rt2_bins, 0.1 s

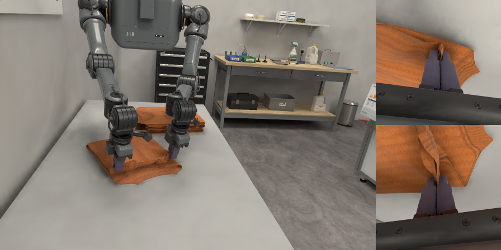R 580 -99 846, -26 -11 -96, 88 39 -28, 6. L 490 102 846, -25 -12 -96, 88 39 -28, 6. Base. Camera 1476 -43 1344, -92 18 -35, 16 98 8

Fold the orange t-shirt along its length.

0 128 129 128 128 129 128 240 128 128 128 128 128 128 252 128 128 128
